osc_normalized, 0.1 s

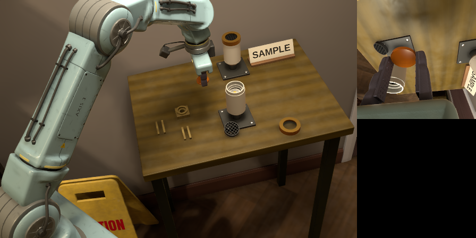R 663 19 140, -1 -1 -100, 65 76 -1, 35. Camera -33 -602 922, 48 51 -71, 63 -77 -13

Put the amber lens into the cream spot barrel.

[0.026, -0.109, 0.063, 0.000, 0.001, 0.103, 0.13]
